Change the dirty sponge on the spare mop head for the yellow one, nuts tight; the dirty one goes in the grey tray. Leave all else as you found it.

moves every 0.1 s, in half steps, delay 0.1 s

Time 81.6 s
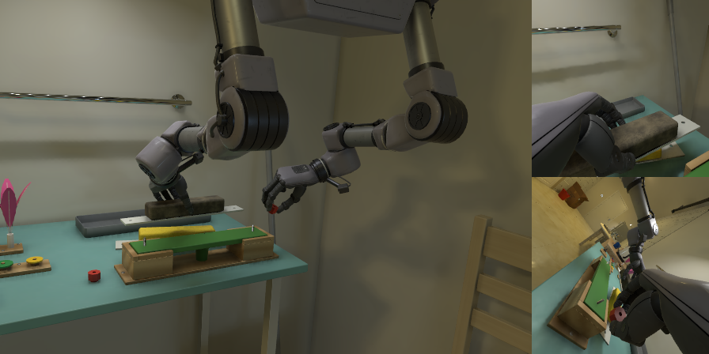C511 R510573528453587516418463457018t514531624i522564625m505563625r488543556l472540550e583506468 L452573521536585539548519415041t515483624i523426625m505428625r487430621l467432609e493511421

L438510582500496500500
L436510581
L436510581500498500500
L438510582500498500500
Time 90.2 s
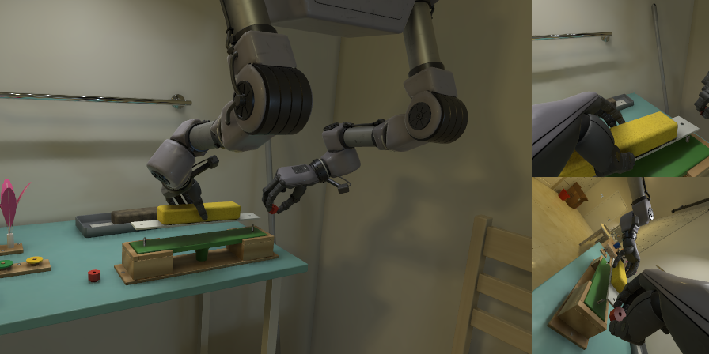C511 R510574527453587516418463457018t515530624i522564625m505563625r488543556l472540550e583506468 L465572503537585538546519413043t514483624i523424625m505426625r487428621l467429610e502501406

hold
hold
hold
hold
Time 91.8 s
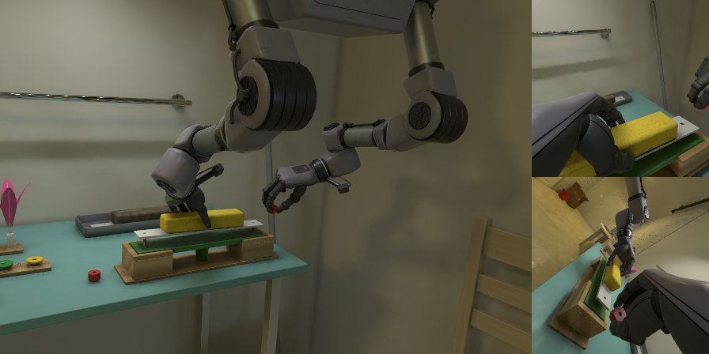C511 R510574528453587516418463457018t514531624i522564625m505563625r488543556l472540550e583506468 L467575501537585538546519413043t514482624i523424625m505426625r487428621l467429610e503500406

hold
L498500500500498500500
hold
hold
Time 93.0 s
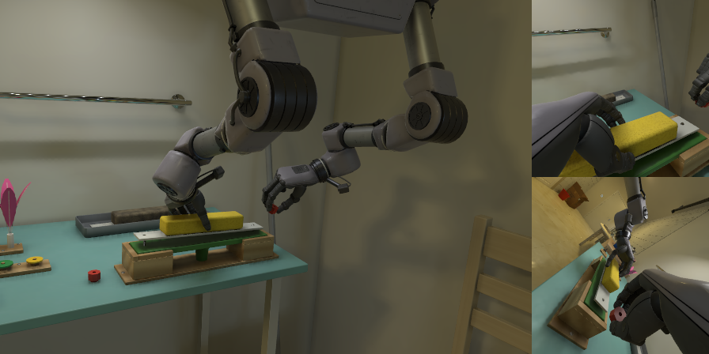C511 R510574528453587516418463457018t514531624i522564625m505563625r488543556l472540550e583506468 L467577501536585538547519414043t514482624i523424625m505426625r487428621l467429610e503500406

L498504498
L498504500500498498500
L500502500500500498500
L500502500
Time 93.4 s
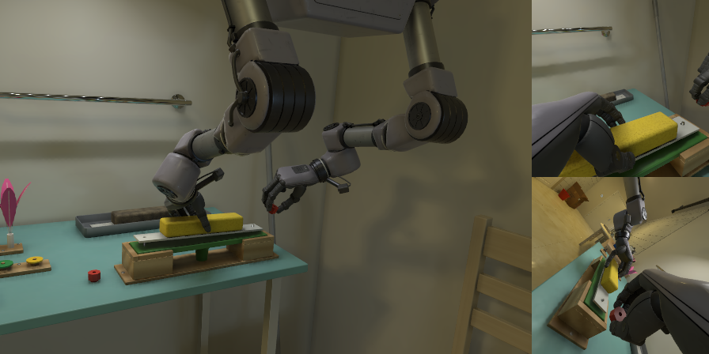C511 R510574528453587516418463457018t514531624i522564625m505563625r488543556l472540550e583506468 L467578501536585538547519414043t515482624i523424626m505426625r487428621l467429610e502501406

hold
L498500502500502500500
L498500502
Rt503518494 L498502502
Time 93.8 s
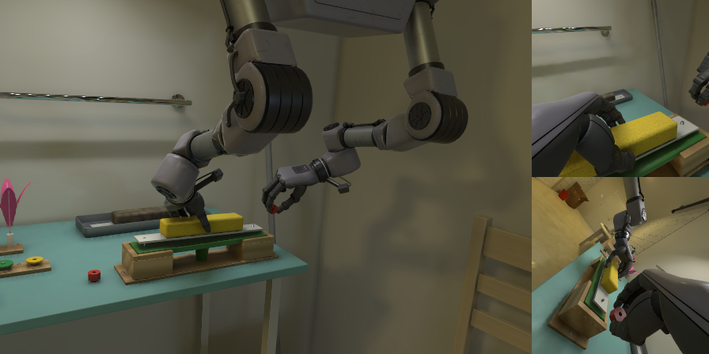C511 R510574528453587516418463457018t514531624i522564625m505563625r488543556l472540550e583506468 L467578501537585538546519413043t515482624i523423626m505426625r487428621l467429610e501501406

L500504500
L500506500502500498500
L500508498
L498510498500498498500
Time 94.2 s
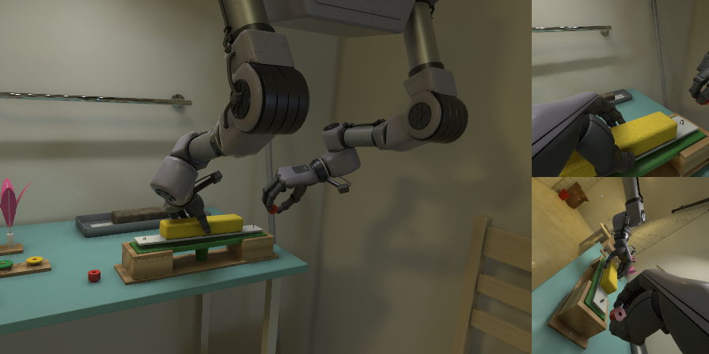C511 R510574528453587516418463457018t515531624i522564625m505563625r488543556l472540550e583506468 L467579501538584539546519413043t515482624i523423626m505426625r487428621l467429610e500501406

L500508500500498498500
L500508500
hold
hold
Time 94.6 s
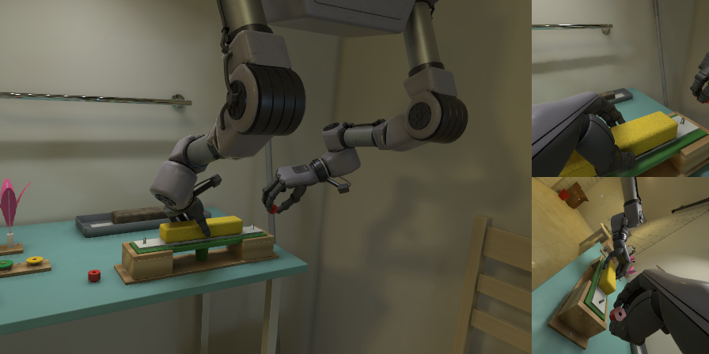C511 R510573528453587516418463457018t515531624i522564625m505563625r488543556l472540550e583506468 L467581501538584539547519414042t515482624i523424626m505426625r487428621l467429610e499502406

L500502500
hold
L500504500500500498500t501487498i500507499m500504499r499501500
Lt500495500i500502500m500501500
L500502500t500501500i500499500m500499500r500499500
Ll500499500
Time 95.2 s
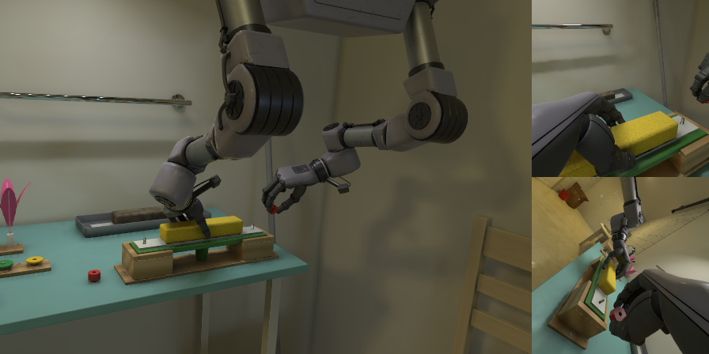C511 R510574528453587516418463457018t515531624i522564625m505563625r488543556l472540550e583506468 L467581501539583540547519414043t515483624i523423626m505426625r487428621l467429610e499502406

Li500499500m500499500r500499500l500498500
Lt500500499m500499500r500499500
Lt500502500i500498500m500497500r500497500l499496500
Lt499505500i501494500m500493500r499490500l498492500
Lt499509500i501490499m500490500r499487500l498488500
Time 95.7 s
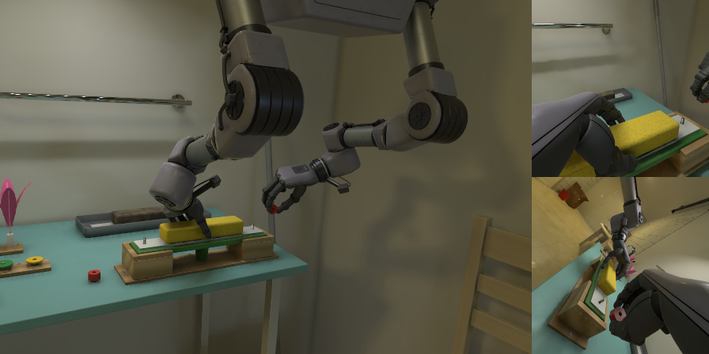C511 R510574528453587516418463457018t515531624i522564625m505563625r488543556l472540550e583506468 L467581501539583539547519414051t516487624i523420626m505422625r487424621l466425610e499502406

Lt499510500i501490499m500489500r499487500l497487499
Lt500508500i501493500m500492500r499491500l498490499
Lt500504500i500497500m500495500
Ll500499500
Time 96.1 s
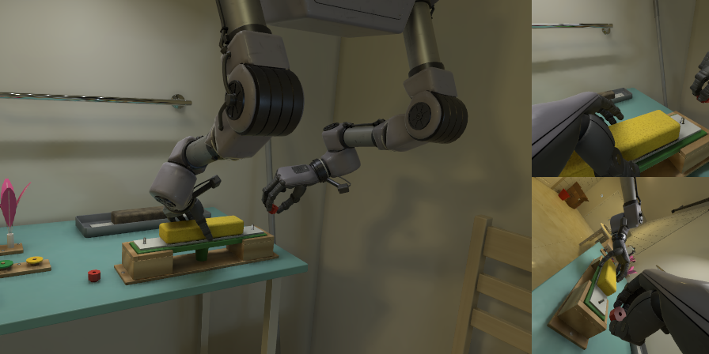C511 R510573528453587516418463457018t515531624i522564625m505563625r488543556l472540550e583506468 L467581501539583539547519414073t515497624i525409625m505410625r485409622l463410609e499502406

Ll500499500
L500496500
L500480500
L500460500
L493444503
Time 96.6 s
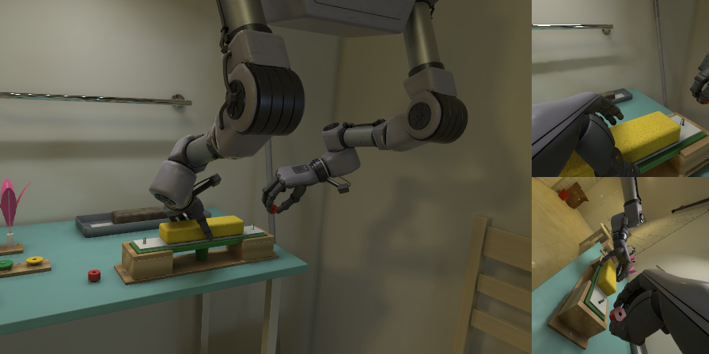C511 R510573528453587516418463457018t515531624i522564625m505563625r488543556l472540550e583506468 L467579501539583539547519414075t515498624i525409625m505409625r485408621l463409608e499501406

L482440509
L457452522
L439474531
L441486532
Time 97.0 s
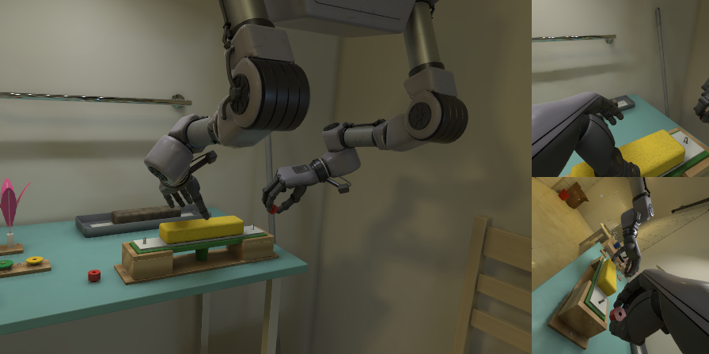C511 R510574527453587516418463457018t515531624i522564625m505563625r488543556l472540550e583506468 L462568503539583539547519414075t515498624i525409625m505409625r485408621l463409608e499501404

L457494522
L478500510
hold
L500500500
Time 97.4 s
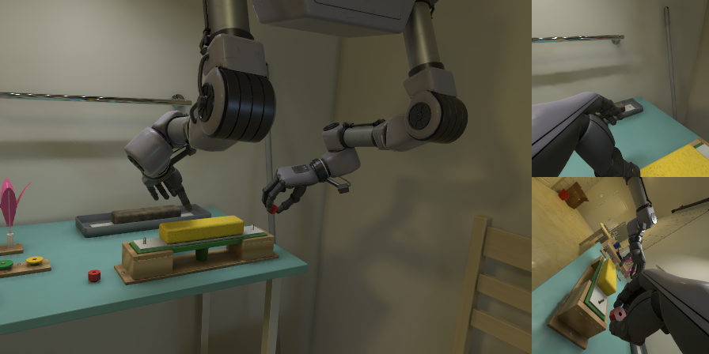C511 R510573528453587516418463457018t515531624i522564625m505563625r488543556l472540550e583506468 L452566508539583539547519414075t515498624i525409625m505409625r485408621l463409608e489504406

hold
hold
Lt500501500i500498500m500499500r500501500
Lt500506501i501493501m500495501r501516497l502507502
Lt500511500i501492501m500490501r503543479l507531499
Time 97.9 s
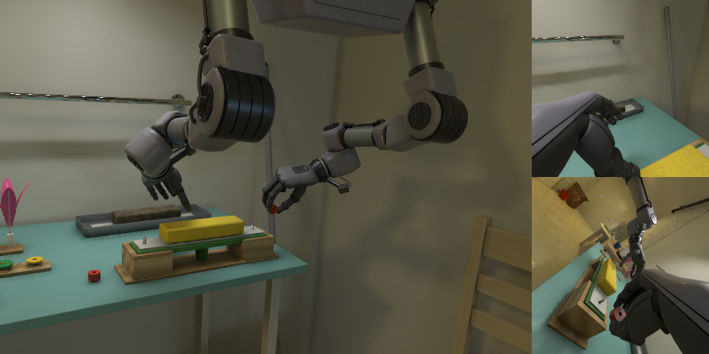C511 R510574528453587516418463457018t515531624i522564625m505563625r488543556l472540550e583506468 L452566508539583539547519414075t515498624i525408625m505408625r485409621l463409608e489504406

Lt500512499i501492500m500488500r503546459l510552478
Li501493498m500490499r502531450l508542455
Ll503519455
Ll500500473
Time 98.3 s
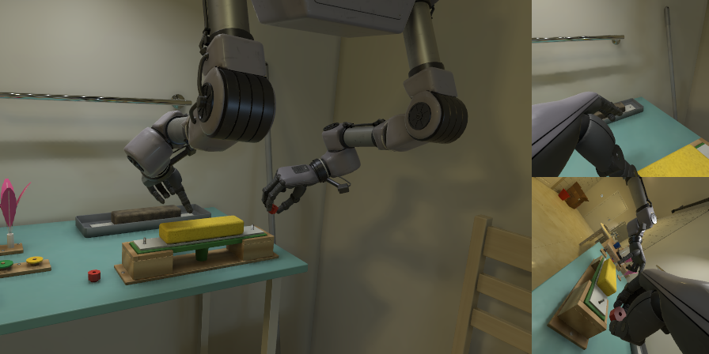C511 R510573528453587516418463457018t515531624i522564625m505563625r488543556l472540550e583506468 L452566508539583539547519414096t515510623i526398625m505396626r489459581l473462587e489504406

Lr500500496l500499490
Ll500499497
L500500502500500502500t500494502i500499500m500502500l500500499
L489500506499506508500t500490501i500503500m500505500
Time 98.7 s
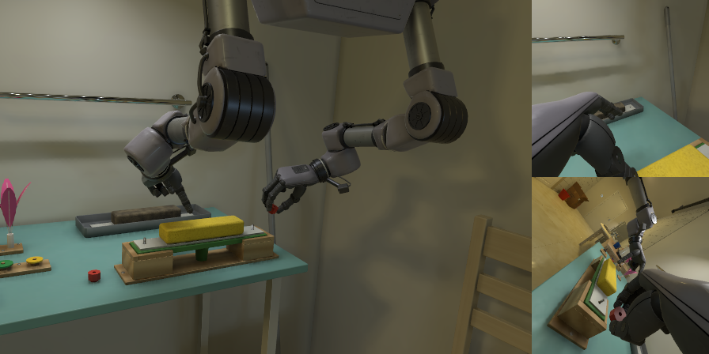C511 R510573528453587516418463457018t515531624i522564625m505563625r488543556l472540550e583506468 L452566508539583539547519414096t515512623i526398626m505393625r489460566l473463560e489504406

L477500514496514511500t500488501i499506500m500508500
L466502518493518517500t500488500i499509500m500510500
L461502523492522521500t500490500i499509500m500511500
L461502523492524521500t500490500i499510500m500511500
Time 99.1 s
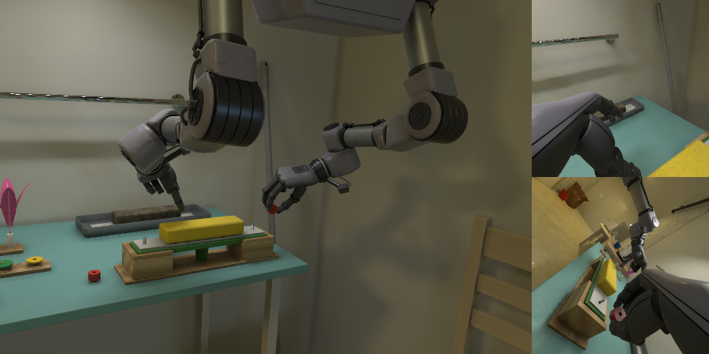C511 R510573528453587516418463457018t515531624i522564625m505563625r488543556l472540550e583506468 L448566510535588534538520410081t515499624i525405626m505402625r489460566l473462559e485507409

L459502523494524521500t500489500i499510500m500511500
L459504523494522523500t500489500i499510500m500511500
L461504523492522523500t500491500i499510500m500511500
L461506523492524523500t500498500i500504500m500510500
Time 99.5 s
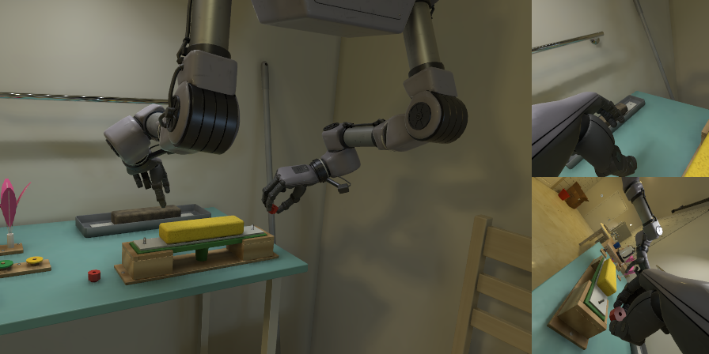C511 R510573528453587516418463457018t515531624i522564625m505563625r488543556l472540550e583506468 L439567515525594524518520404054t515486625i524417626m505416625r489460566l473462559e476511416

L459510525494524523500t500498500i500504500m500505500
L459516525494524521500t500501500m500501500
L463524523492522521500t501493499i500506499m500502499r500500499l500500499
L463532522492522523500t500499500i500502500m500502500r500500501l500500501
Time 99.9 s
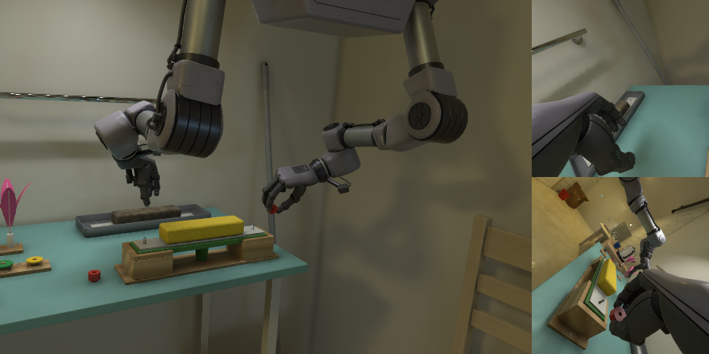C511 R510574528453587516418463457018t515531624i522564625m505563625r488543556l472540550e583506468 L429570520512598515497516401043t515482625i523424626m505425625r489460566l473462559e469514425

L463540522494522521500t500496500i500503500r500499500l500500499
L470538517495516517500t500501500i500499500r500500501l500500501
L479530512495512513500t500501500
L491518506i500499500
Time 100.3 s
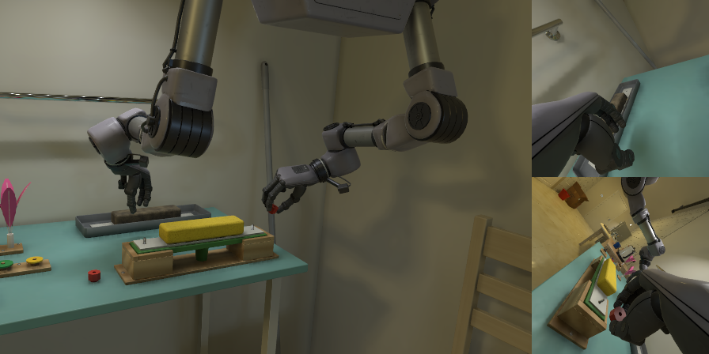C511 R510573528453587516418463457018t515531624i522564625m505563625r488543556l472540550e583506468 L421578524499600509480509402037t515479624i523427626m505426625r489460566l473462559e465516435

L496506501500502502500
hold
hold
hold
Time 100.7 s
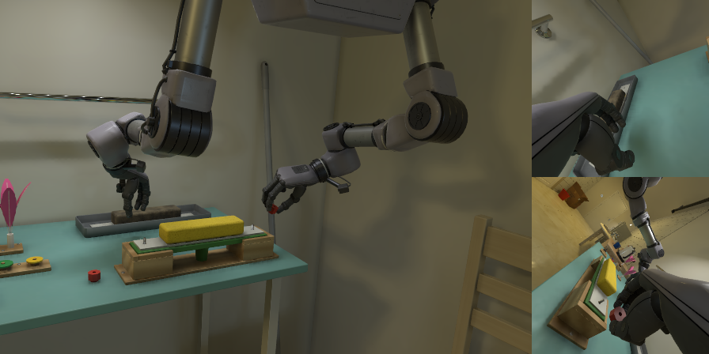C511 R510574528453587516418463457018t515531624i522564625m505563625r488543556l472540550e583506468 L420580525496600508477507403039t515480624i523426626m505426625r489460567l473462560e464516438

B495504500
Rt501518494m500493498 B486511500
B475519501
B465526501
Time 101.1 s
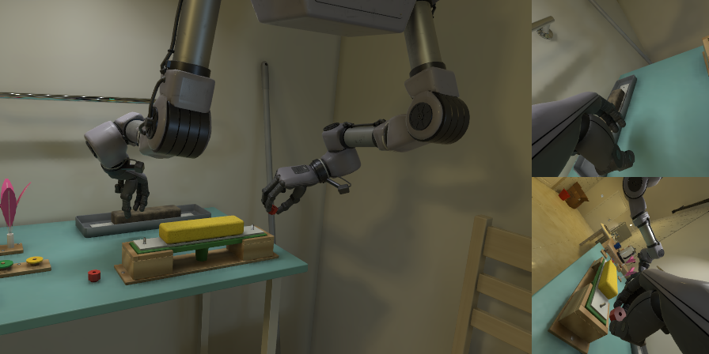C511 R510573523453587516418463457018t514531624i522564625m505563625r488543556l472540550e583506465 L419580520496600508477507403039t515480624i523426626m505426625r489460567l473462560e464516434

B457531501
B452535500
B450538501
B452536501
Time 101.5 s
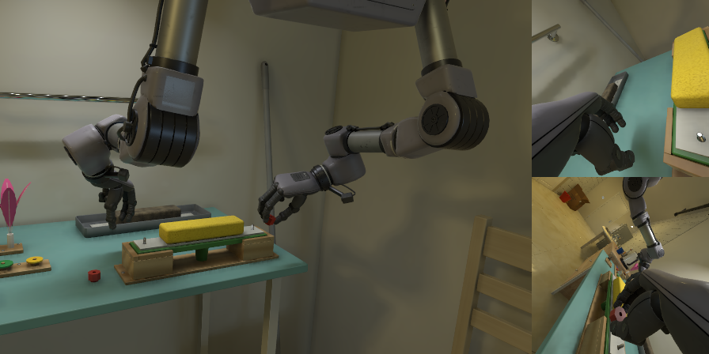C511 R508574499453587516418463457018t513531624i522564625m505564626r488543556l472540550e581506443 L417580496496600508477507403039t515480624i523426626m505426625r489460567l473462560e462516412

Rt503518494m500492497 B455534501
B459530500
B467524501
B478516501
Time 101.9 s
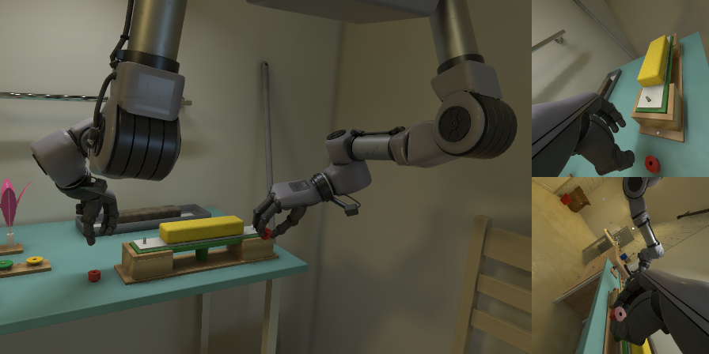C511 R505574475453587516418463456018t514531624i522564625m505563626r488543556l472540550e579506418 L415580471496600508478507403039t515480624i523426626m505426625r489460567l473462560e460516388

B489508500
hold
hold
hold
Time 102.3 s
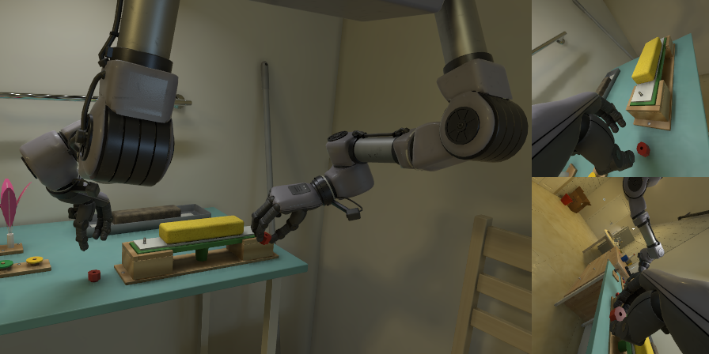C511 R505574470453587516418463456018t514531624i522564625m505563626r488543556l472540550e579506410 L415580467496600508478507403039t515480624i523426626m505426625r489460567l473462560e459516380

hold
hold
hold
L500502500
L500514500
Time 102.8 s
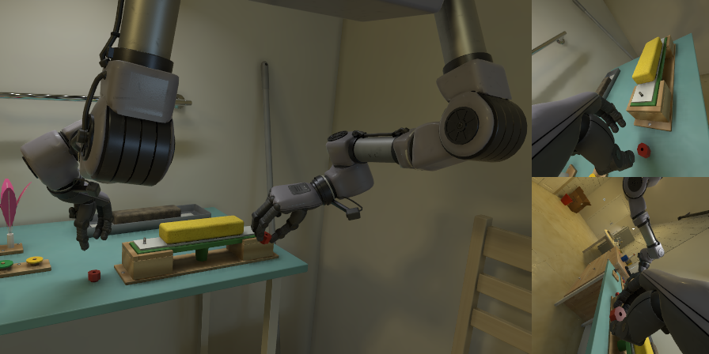C511 R505573470453587516418463456018t514531624i522564625m505563626r488543556l472540550e579506411 L415580467496600508478507403039t515480624i523426626m505426625r489460567l473462560e459516380

Rt504518494 L500530502
L501548504
L501560504
L502558502
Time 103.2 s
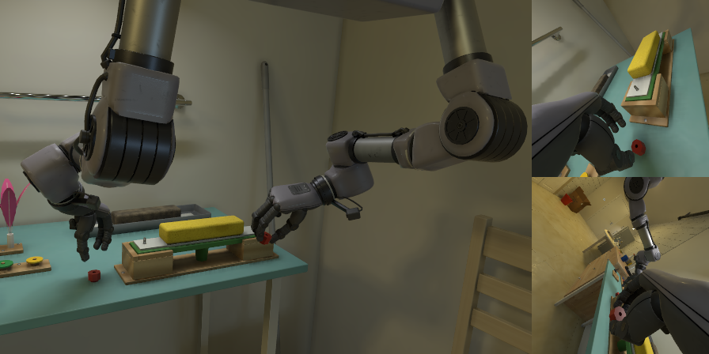C511 R505574470453587516418463456018t515531624i522564625m505563625r488543556l472540550e579506411 L415588467496600508478507403039t515480624i523426626m505426625r489460567l473462560e459516382

L500548502
L498540500
L500528500
L500516500
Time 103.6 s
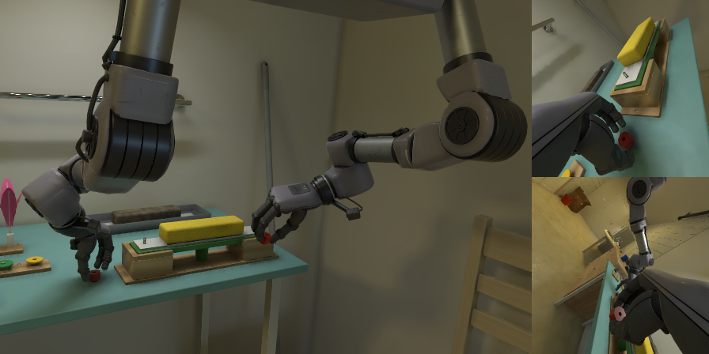C511 R505573470453587516418463456018t515531624i522564625m505563625r488543556l472540550e579506411 L415598468496600508478507403039t515480624i523426626m505426625r489460567l473462560e458517387

hold
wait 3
Lt500498500i500502500m500502500
Rt501518494 Lt500495500i499506500m500505500
Lt500491500i499509500m500508500
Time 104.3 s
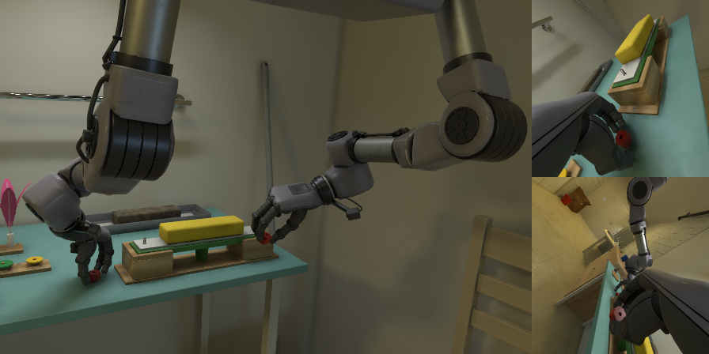C511 R505574470453587516418463456018t515531624i522564625m505563625r488543556l472540550e579506411 L415599468496600508478507403037t515479624i523427626m505428625r489460567l473462560e458517388

Lt500490500i499511500m500510500
Lt500491500i499506500m500505500
Lt500499500m500505500
Lt501495499i500505499m500503499r500500499l500500499
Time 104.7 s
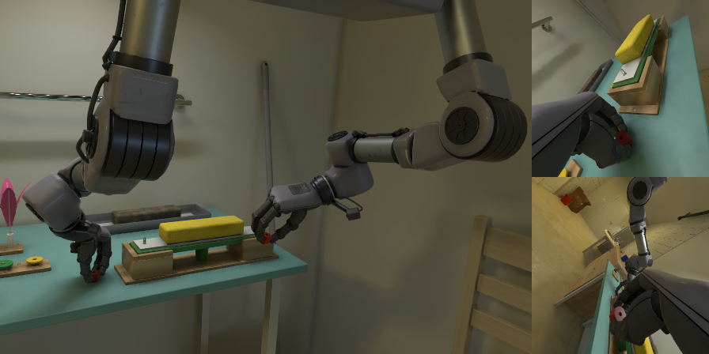C511 R505573470453587516418463456018t515531624i522564625m505563625r488543556l472540550e579506411 L415599468496600508478507403020t515471625i522436626m505436626r489460567l473462560e458517388

Lt502485495i499510497m500508497r500500497l500500497
Lt503474490i499514495m500511495
Lt503472488i499515494m500512494r500500497l500500497
Lt503472489i499516494m500513494r500500497l500500498
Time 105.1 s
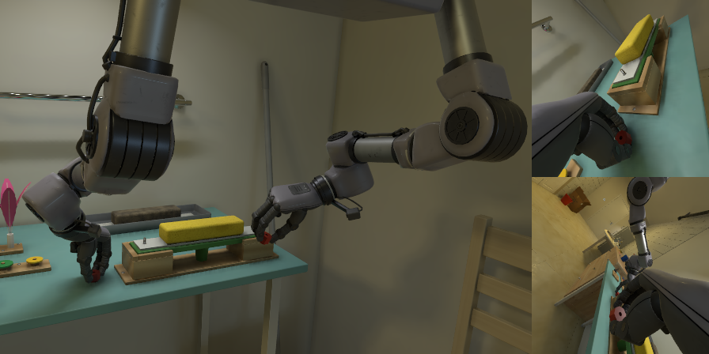C511 R505574470453587516418463456018t515531624i522564625m505563625r488543556l472540550e579506411 L415599467496600508478507403017t515470624i522437626m505437625r489460564l473462557e458517388

Lr500500497l500500498
R499500504 L500496500r500500497l500500498
R500500520501494496500 L502482500r500500497l500500498
R500500543500484490500 L504464503
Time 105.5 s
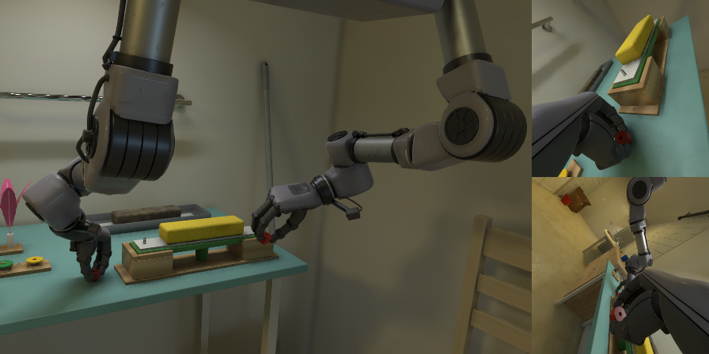C511 R505574471453587516418463456018t515531624i522564625m505563625r488543556l472540550e579506411 L415599467496600508478507403017t515470624i522438625m505438625r489460560l473462555e458517388

R498500573499476484500 L507442505500502500500r500499497l500499498
R499500593500470480500 L510424510
R499500604500464478500t502519493m500491496 L520418514500502500500
R498500606501462476500 L531422520498504498500r500499499l500499499
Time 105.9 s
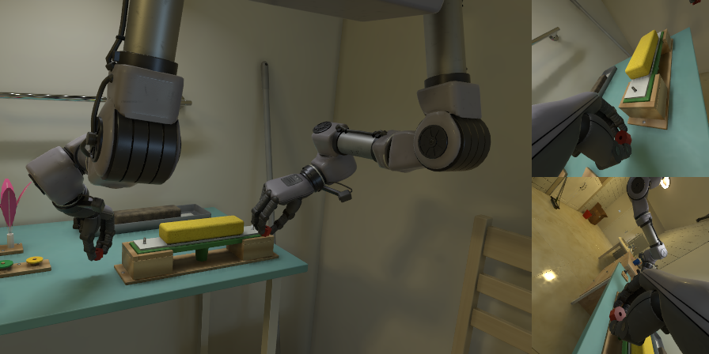C511 R505574487462592507424473440018t515531624i522564625m505563625r488543556l472540550e576514428 L417585469496600509477507403017t515470624i522438625m505438625r488459557l473462553e461517384

R494500607501464476500t503522492i499488497m500490496 L547446529498504498500
R489502602501464476500t503525491i499487496m500489495 L558472539500504500500
R477504589501464474500t503526490 L567490543r500499499l500499499
R463504576501464476500i499486495m500488495 L565500543500502500500
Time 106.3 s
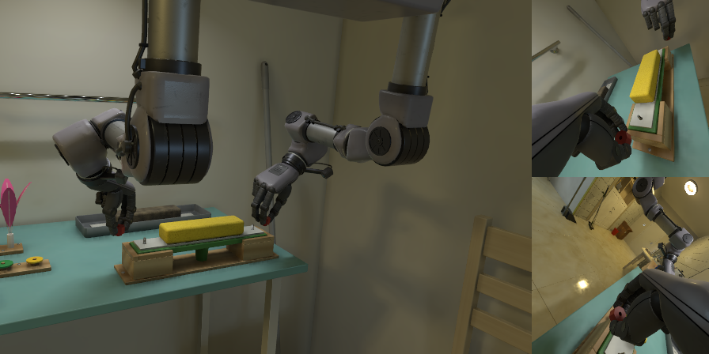C511 R504575509478598499440486421017t515531624i522564625m505563625r488543556l472540550e563517457 L428575476496600508474507404017t515470624i522438625m505438625r488458556l472461552e470517387

R461504556500470480500 L547502531500502500500
R471504535501478486500 L533502520
R483502515501488492500 L519502510500502498500
Rt503522492i499488496m500490496
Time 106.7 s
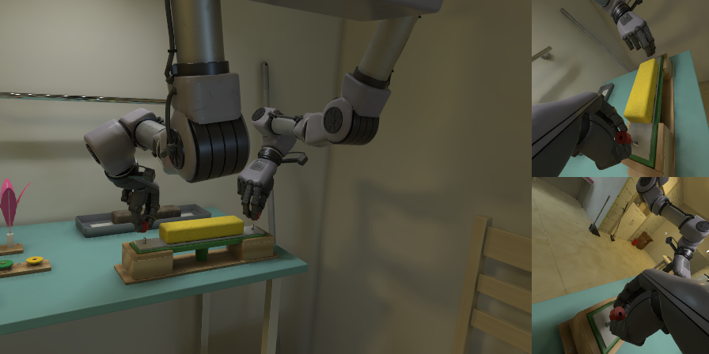C511 R498576520491600495456492411017t514531624i522563625m505563625r488543556l472540550e543511475 L437575482497600508473507404017t515470624i522438625m505438625r488457555l472460551e481516395

Rt502518494i500491497m500492497
hold
hold
Rm500492496
